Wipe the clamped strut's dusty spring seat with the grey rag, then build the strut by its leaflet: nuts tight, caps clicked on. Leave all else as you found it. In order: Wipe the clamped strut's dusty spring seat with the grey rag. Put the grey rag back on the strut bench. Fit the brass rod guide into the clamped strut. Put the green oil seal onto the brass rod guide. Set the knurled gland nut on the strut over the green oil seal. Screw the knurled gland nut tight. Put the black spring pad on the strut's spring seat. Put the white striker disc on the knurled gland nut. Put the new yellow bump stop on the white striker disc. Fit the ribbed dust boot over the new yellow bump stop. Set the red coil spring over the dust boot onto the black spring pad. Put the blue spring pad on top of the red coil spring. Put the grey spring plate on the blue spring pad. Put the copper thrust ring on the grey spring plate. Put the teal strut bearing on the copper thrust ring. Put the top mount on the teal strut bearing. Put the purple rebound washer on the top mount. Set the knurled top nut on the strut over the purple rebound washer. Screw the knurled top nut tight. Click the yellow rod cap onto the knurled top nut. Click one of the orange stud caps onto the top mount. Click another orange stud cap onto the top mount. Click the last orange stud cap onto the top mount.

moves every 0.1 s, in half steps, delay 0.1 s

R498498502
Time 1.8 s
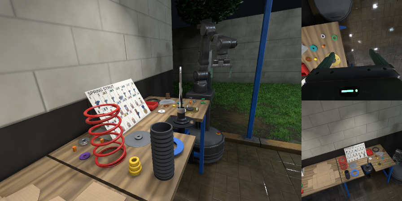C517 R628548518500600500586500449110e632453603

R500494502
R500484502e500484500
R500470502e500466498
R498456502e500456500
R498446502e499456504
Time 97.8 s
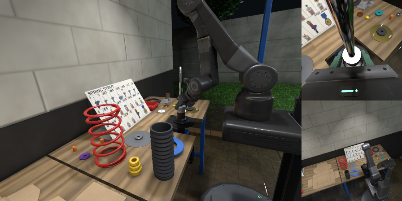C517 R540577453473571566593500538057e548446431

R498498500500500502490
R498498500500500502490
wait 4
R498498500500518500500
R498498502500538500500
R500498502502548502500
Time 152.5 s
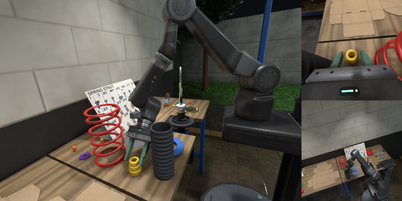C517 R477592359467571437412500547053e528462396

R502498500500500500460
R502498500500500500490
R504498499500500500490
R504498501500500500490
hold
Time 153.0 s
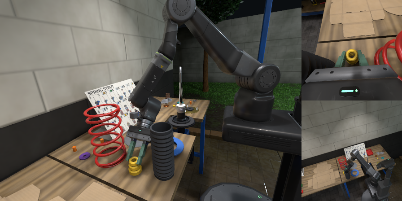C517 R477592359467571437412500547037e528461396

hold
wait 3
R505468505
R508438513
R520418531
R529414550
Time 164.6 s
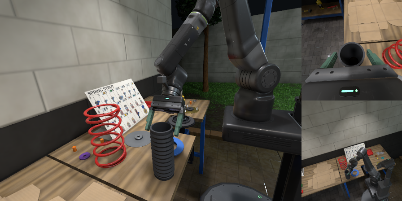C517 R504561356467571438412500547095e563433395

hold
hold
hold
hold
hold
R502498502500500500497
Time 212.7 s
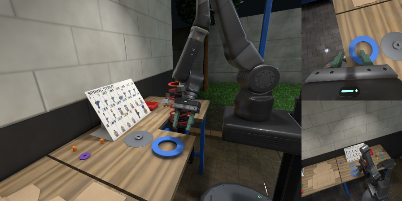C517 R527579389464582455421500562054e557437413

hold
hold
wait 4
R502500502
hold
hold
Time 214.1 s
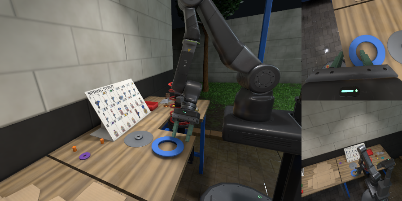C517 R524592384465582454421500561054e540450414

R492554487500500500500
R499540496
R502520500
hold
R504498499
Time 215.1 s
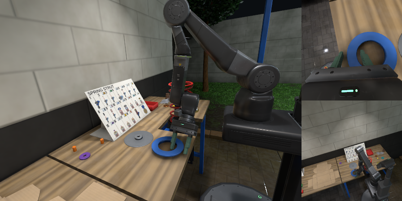C517 R523601382465582454421500561046e530460416

R502498502500500500465
hold
hold
hold
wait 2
R502468502
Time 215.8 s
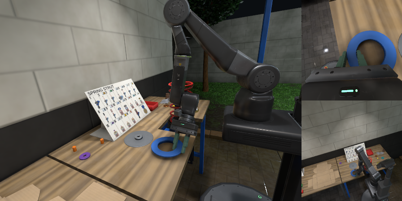C517 R523601383465582454421500561032e530460416

R505432505
R510404512
R514392522500498500500
R515382528
R518378531
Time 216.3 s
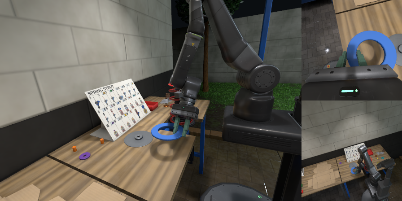C517 R525580386466582454420501560032e551440411

R518378533500498502500
R519378535
R519378537502498500500
R519378537502496500500
R522380541
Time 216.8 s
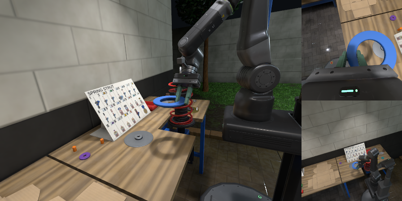C517 R530547395466582453419500559032e596422406

R523382547500496500500
R526386554500496500500
R530394562500494500500
R534406573500494500500
R538418585500492500500
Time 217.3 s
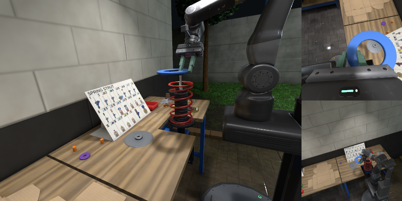C517 R537516410468582452417500556032e626422400

R544438596500490500500
R547462601500490500500
R544492598498490500500
R539516588500490500500
R526526564
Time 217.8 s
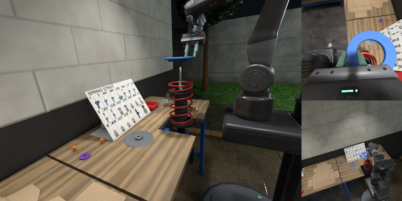C517 R550507437472582450412500548032e618421398

R515526540500496500500
R510516519
R503506506500498500500
R500500500
hold
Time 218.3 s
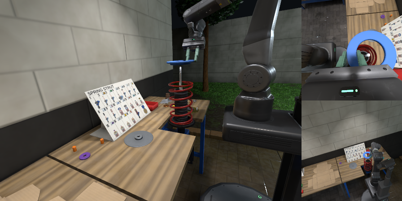C517 R552511443474582449411500546032e614421402

R500498500
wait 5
R498500498
hold
hold
hold
R501518504
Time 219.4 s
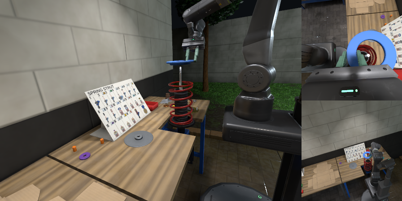C517 R552511443474582449411500546032e614421402

R501538506
R501562506
R500578502
R500580500
R500574500
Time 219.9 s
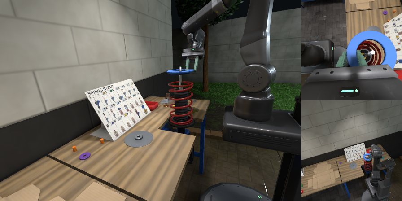C517 R552526444473582449411500546032e608421409

R500558500
R500542498
R502528498
R502522498
R500512500
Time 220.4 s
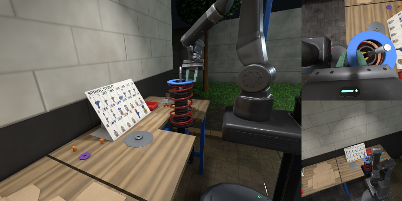C517 R552539444474582449411500546032e600423417

hold
hold
R500502500500500500522
hold
hold
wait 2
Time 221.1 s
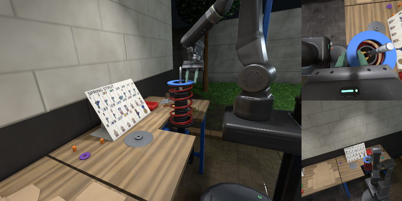C517 R552540444474582449411500546054e599423419

hold
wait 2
R504474497
R507452495
R516452487
R518462478500500500506
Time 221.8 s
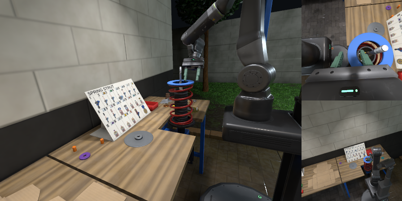C517 R553535443473582449411500546054e603422415

R499462460502502500500
R471462442
R443470431504500499500
R420482431
R405502436500498500500
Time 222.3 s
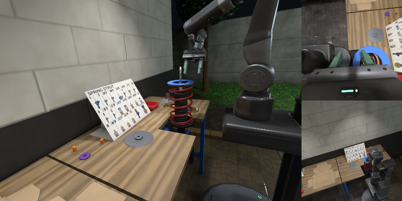C517 R546524429474583451412500547060e614421403

R395520446
R390540457498498500500
R394554467498496500500
R401570480494498503500
R409582490493500505500
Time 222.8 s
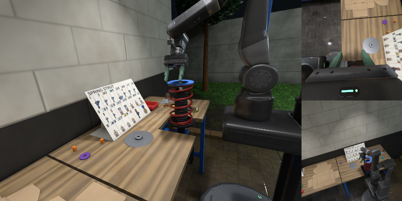C517 R519533417476583450410501544060e590424412

R417592501493500505500
R422596506493502505500
R425598510491502506500
R429600513491502506500
R432602515491502506500
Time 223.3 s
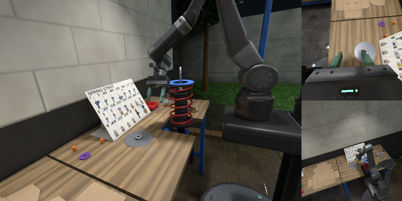C517 R498556417473578444410501545060e563434421

R436602516491502506500
R442594517491502506500
R452584517493504505500
R466564512495504505500
R477544508497502505500
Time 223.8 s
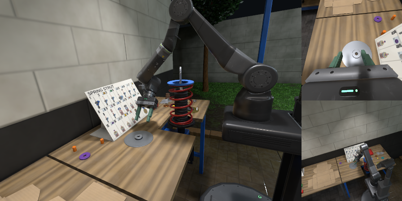C517 R481581420469572438411501546060e538456432

R489522504498500502500
hold
hold
hold
hold
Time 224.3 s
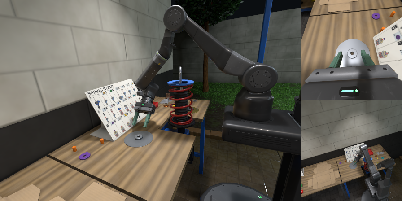C517 R478588421467571437411500547060e533462435

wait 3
R504498501
hold
R502498500
hold
R500500498
R496516489
R492534477
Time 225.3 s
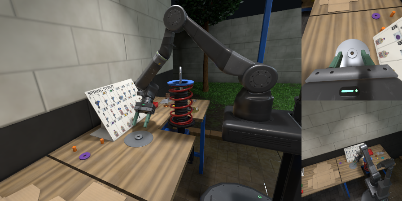C517 R478588421467571437411500547060e533462435

R489544474
R490544479
R496540489
R501530496
R502516500
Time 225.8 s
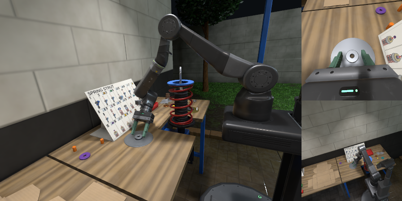C517 R475599416467571437411500546060e527470434

R502504500
hold
R502496500500500500460
R502498500500500500460
R502498500500500500460
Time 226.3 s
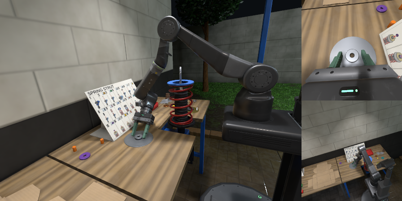C517 R475601416467571437411500546045e526472434

R502498500500500500460
R502498500500500500490
R502498500500500500490
R502498500500500500490
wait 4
R504466501
R509432502
R520402509500502502500
R530386517498504500500
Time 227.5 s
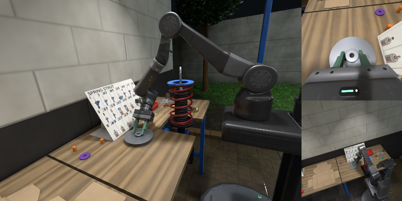C517 R477592417467571438412500547044e532462432

R537378524498506500500
R541378525
R543378525500504500500
R543378525500506500500
R543378525500506502500
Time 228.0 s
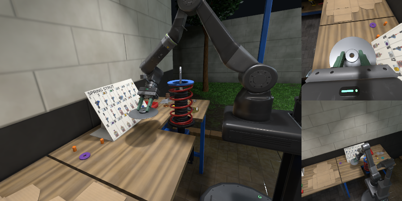C517 R487560423464571439414500551044e557439428

R545378526498504500500
R548378528498504500500
R550382529500506500500
R554384531
R559388534498502502500
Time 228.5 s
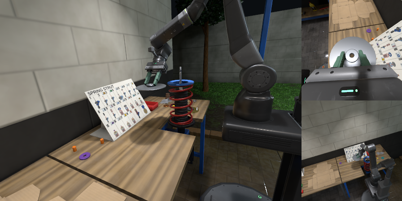C517 R500528430461571441417500555044e583426420

R566396541498502502500
R578408547500504500500
R592434548500504500500
R600462549500504500500
R600492545500506500500
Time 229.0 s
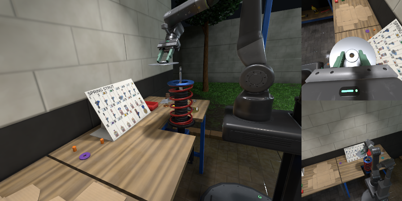C517 R518506441459571442418500557044e600422414

R590512538500506500500
R568522528498504500500
R542522519500502500500
R520514509500502500500
hold
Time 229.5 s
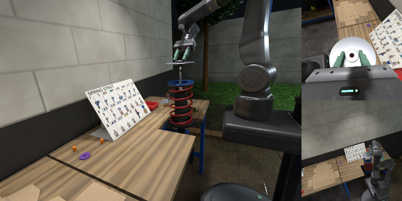C517 R538509450457571444421500561044e606422412

hold
R500496500
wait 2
R500510500
R500524502
R502530500
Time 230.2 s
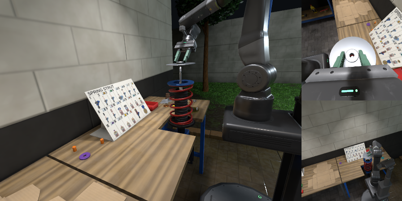C517 R539512450456571444421500561044e604422414

R502536500
R500556500
R500570500
R502564500
R502550500
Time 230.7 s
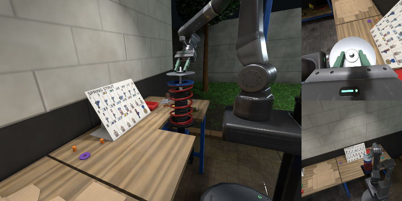C517 R539525450457570444421500561044e599423420

R502534500
R502524498
R502510498
hold
hold
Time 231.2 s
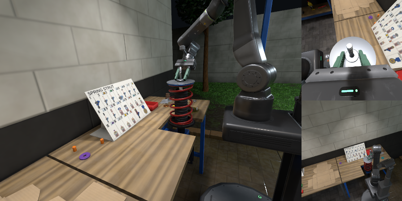C517 R539534450457571444421500561044e595425426

hold
hold
R500496498
hold
hold
R500500498500500500516
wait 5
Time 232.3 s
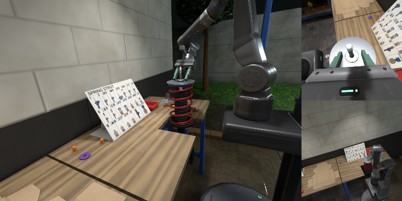C517 R539534450457571444421500561060e595425426

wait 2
R518488519
R532476543500500500504
R537470566502498500500
R532474584504498497500
R522482600505498495500
